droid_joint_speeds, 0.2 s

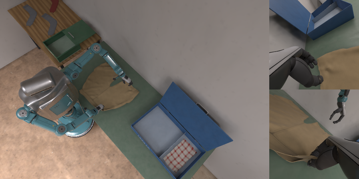R joints 72 -12 -108 68 74 -25 1, 347 236 34, -4 14 -99, 9 99 14, 0, tips 15 37 125, 21 51 126, 8 50 125. L joints 19 105 -49 100 74 -21 39, 390 587 143, -1 -1 -100, -95 -31 2, 35, tips 15 -22 124, 21 -72 125, 4 -72 125. Torso joints 340. Base. Camera 920 -26 1827, -23 34 -91, 76 65 4

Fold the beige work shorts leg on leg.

[0.00, 0.00, 0.00, 0.00, 0.00, 0.00, 0.00, 1.00, 0.000, 0.000, 0.000, 0.000, 0.000, 0.000, 0.000, 0.000, 0.000, -0.04, -0.88, 0.66, -0.88, 0.70, -0.52, -1.64, 0.62, 0.000, 0.000, 0.000, 0.000, 0.000, 0.000, 0.000, 0.000, 0.000, 0.000, 0.000, 0.000, 0.00]
